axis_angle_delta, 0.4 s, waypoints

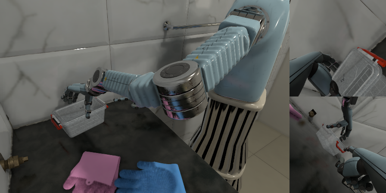R 394 211 10, 36 4 -93, 75 58 32, 0, tips 35 119 86, 29 204 87, 6 62 69, -9 58 64, -22 58 57. L 529 427 90, 10 28 -96, -97 23 -3, 108, tips 16 -19 126, 27 -158 127, 7 -158 132, -12 -164 120, -28 -156 103. Camera -16 793 509, 45 -73 -51, -84 -54 3

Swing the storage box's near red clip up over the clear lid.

right position: -3.9 4.2 -0.1; rotation: 0.10 0.97 -0.23 14.0; thumb: 0.0 0.0 0.0; index: 0.0 0.0 0.1; middle: 0.0 0.0 0.0; ring: 0.0 0.0 0.0; little: 0.0 -0.1 0.1
left position: 0.1 0.0 0.0; rotation: -0.02 0.04 1.00 0.6; thumb: 0.0 -0.3 0.1; index: 0.0 0.4 0.2; middle: 0.0 0.5 0.1; ring: 0.0 0.0 0.0
